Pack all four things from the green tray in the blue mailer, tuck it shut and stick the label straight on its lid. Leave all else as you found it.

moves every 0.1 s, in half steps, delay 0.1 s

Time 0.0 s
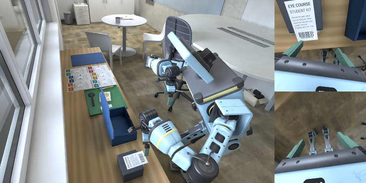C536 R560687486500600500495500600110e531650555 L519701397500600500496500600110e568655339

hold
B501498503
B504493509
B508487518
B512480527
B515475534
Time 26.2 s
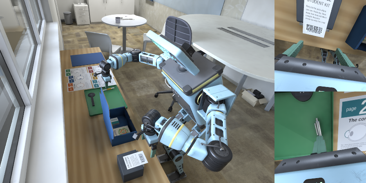C536 R441720557500600500454500589000e502661604 L523701395500600500464500593110e587655355

R526486520500500500540
R529484524500500500540
R524486520500500500537
R515492511
hold
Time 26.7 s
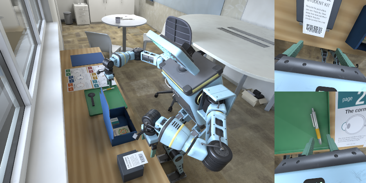C536 R447717562500600500454500589049e507660610 L523701395500600500464500593110e587655355

hold
hold
R502522495500498500485
R502542490500496500500
R501544492
R499534497
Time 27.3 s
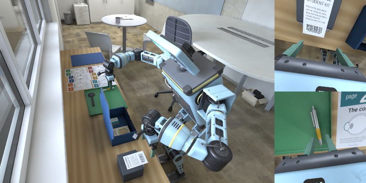C536 R448721561500600500452500588035e507661610 L523701395500600500464500593110e587655355

R500520500
hold
hold
hold
R502502501500500500465
hold
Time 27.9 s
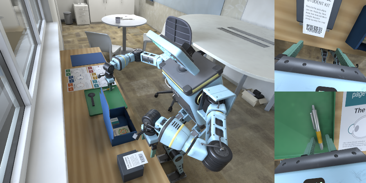C536 R448726560500600500452500588035e507662609 L523701395500600500464500593110e587655355

hold
R499502502
hold
hold
R499488502
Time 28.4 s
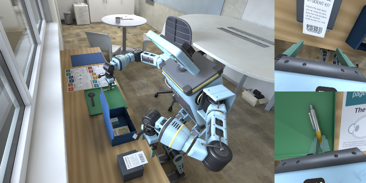C536 R448726560500600500452500588013e507662609 L523701395500600500464500593110e587655355

R499464502
R506446481
R517442448
R527452420500502500500e475488473
R534466406500504500500e468492464
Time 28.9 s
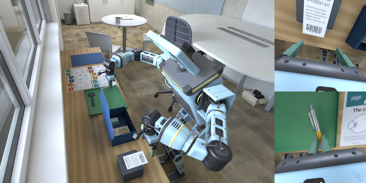C536 R450716556500600500452500588013e506660609 L523701395500600500464501593110e587655355

R536476402500504500500e463496455
R536480400500504500500e464498453
R537478398e463498446
R537478398500502500500e461498436
R536478400500504500500e462496433
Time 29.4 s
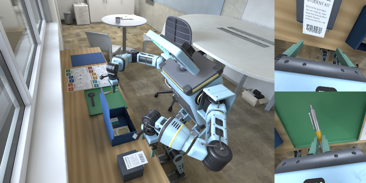C536 R460709529500600500455500589013e496659596 L523701395500600500464501593110e587655355

R536480400498504499500e465496427
R536480400498504499500e467496422
R537478398e470494416
R535480397500504500500e474492411
R534486397e480494408
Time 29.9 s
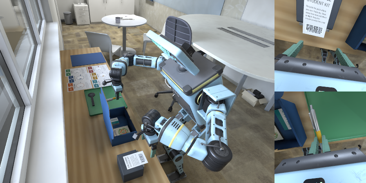C536 R471702498500600500458500591013e487658575 L523701395500600500464501593110e587655355

R532492396500504500500e486496404
R530496395e492494402
R529500397498502499500
R527502396498504499500
R523502410
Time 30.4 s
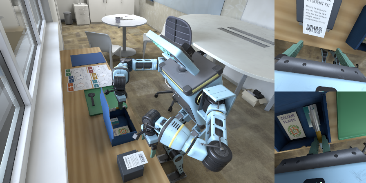C536 R479701469501600501461500592013e483656548 L523701395500600500464501593110e587656355

R517504433499502502500
R508502462
R504500486
hold
hold
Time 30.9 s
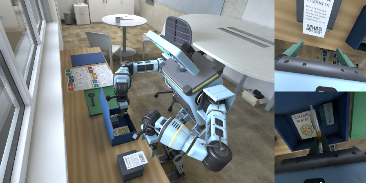C536 R483701456500600500463500593013e486656532 L523701395500600500464500593110e587656355

hold
R500524500
R500548500
R500568500e502530505
R500576500e503532503
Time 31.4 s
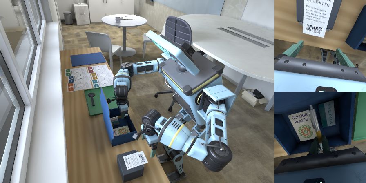C536 R483706457500600500463500593013e486659533 L523701395500600500464500593110e587656355

R499574502
R500562500
R500544500
R500530500
R500516500
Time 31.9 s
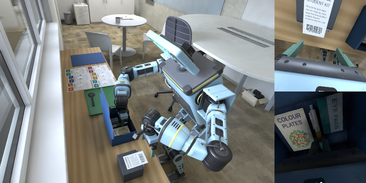C536 R483725457500600500463500593013e487668533 L523701395500600500464500593110e587655355

hold
hold
R500500500500500500510
R500500500500500500508
hold
hold
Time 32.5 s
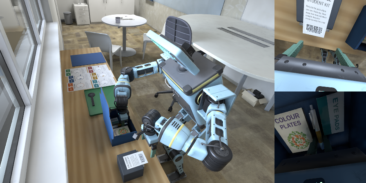C536 R483726457500600500463500593022e487669533 L523701395500600500464500593110e587655355

R500488500
R500466500
R500436500
R500412500e494452499
R497406507500498500500e493446506
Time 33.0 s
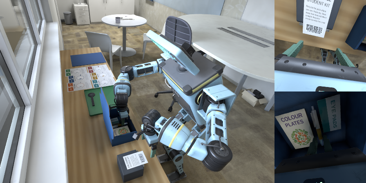C536 R483719457500600500463500593021e486666533 L523701395500600500464500593110e587655355

R490416517500492500500e493452515
R480442535501482498500
R469472554501470498500
R461494568500464500500
R459500571500464500500
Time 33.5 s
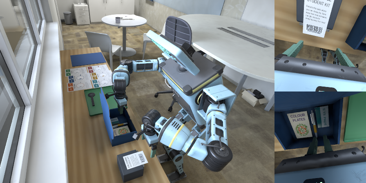C536 R479700464500600500451500587021e484655540 L523701395500600500464500593110e587655355

R460500570500464500500
R460500570500464500500
R458500569502464501500
R458502569502464501500e504494554
R455504565500462500500e506496551
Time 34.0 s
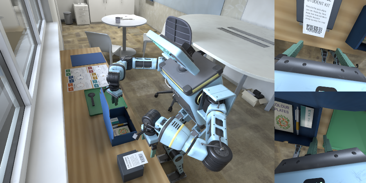C536 R467700484500600500424500565021e484656558 L523701395500600500464500593110e587655355

R452506562500462500500e506498545
R449510558500464500500
R446514552500464500500
R441516548500464500500
R436520544502464501500
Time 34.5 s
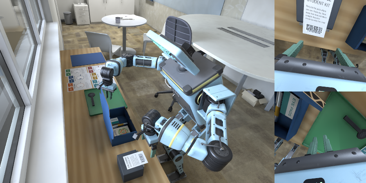C536 R454702500500600500406500534021e485656570 L523701395500600500464500593110e587655355

R435522541502462501500
R436524539500462500500
R434526538500464500500
R434526538500464500500
R436524539500462500500
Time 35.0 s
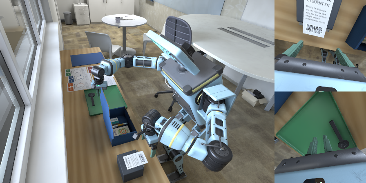C536 R436708512500600500400500500021e485659570 L523701395500600500464500593110e587655355

R437524537499462502500
R444520532499468502500
R458514525502478501500
R476508513501486503500
R489504504
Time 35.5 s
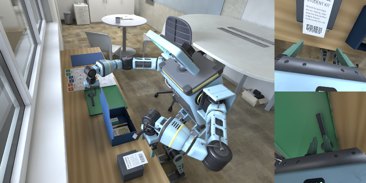C536 R420714521501600500405501470021e484660563 L523701395500600500464501593110e587655355

hold
R500500500500500500500
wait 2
R500498500500500500517
hold
R501500498
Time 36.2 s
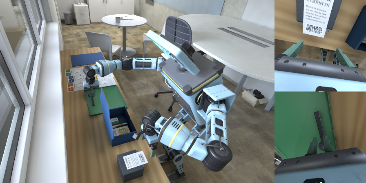C536 R419714522500600500405500467027e484660562 L523701395500600500464500593110e587655355

hold
R498508499
R494522499
R493536501500502500500
R494544499e498512486
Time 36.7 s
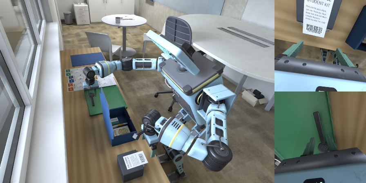C536 R418717522500600500405500467038e484661561 L523701395500600500464500593110e587655355

R496542498
R498530499
R499518502
hold
hold
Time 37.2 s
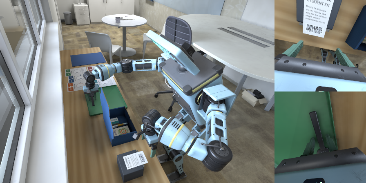C536 R417726522500600500405500468038e484664559 L523701395500600500464500593110e587655355

R500504500501500498462
hold
R502504501500500500500
hold
hold
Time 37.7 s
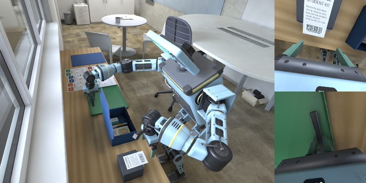C536 R417726522500600500405500468017e484664559 L523701395500600500464500593110e587655355

hold
R500490500
R500466500
R516444494
R548438482
R574446472500498500500
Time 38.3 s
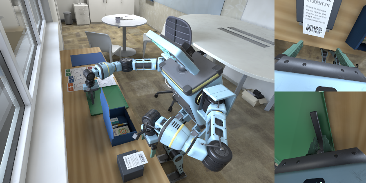C536 R418719521500600500405500468017e484662561 L523701395500600500464500593110e587655355

R590458466e510484555
R598466463e509486544
R598470463501498498500e507490532
R598472463e504492520
R599470461
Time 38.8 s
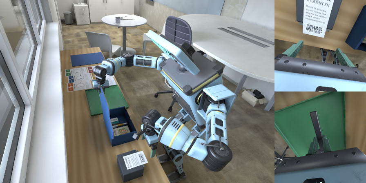C536 R443708512499600500406499467017e487658575 L523701395500600500464500593110e587655355

R596470453499498497500
R590474442
R576482425
R558490410500498500500e484492429
R541496400e485492412
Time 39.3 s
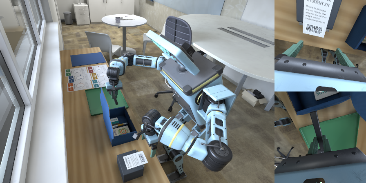C536 R467701498500600500406500466017e486656571 L523701395500600500464500593110e587655355

R528498394500498500500e490496406
R522502394e496498402
R520502393e503496401
R520502393498498499500e509496397
R520502393
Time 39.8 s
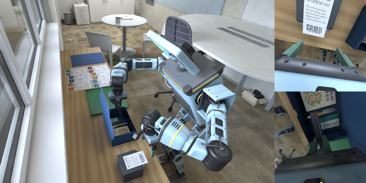C536 R476700469500600501407500464017e484655544 L523701395500600500464501593110e587655355

R518502407
R513500431499498502500
R508500462
R502500486
R499500497
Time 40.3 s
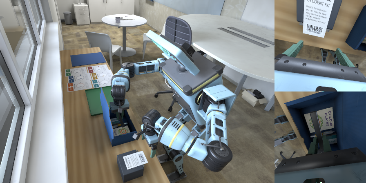C536 R480701447500600501407500463017e488654523 L523701395500600500464500593110e587655355

hold
hold
R498520499
R496540498
R497560501
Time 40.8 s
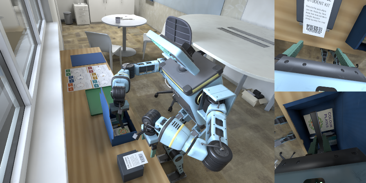C536 R480702447500600500407500463017e489655523 L523701395500600500464500593110e587655355

R497568501
R500564500e502526501
R500550500
R500536500
R500528500
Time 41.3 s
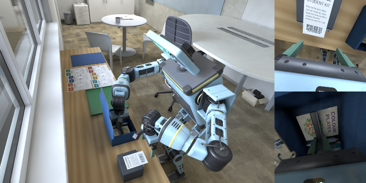C536 R479719447500600500407500463017e489663523 L523701395500600500464500593110e587655355

R500514500
R500504500
hold
hold
R500500500500500500514 L500500500500500500460
L500500500500500500460
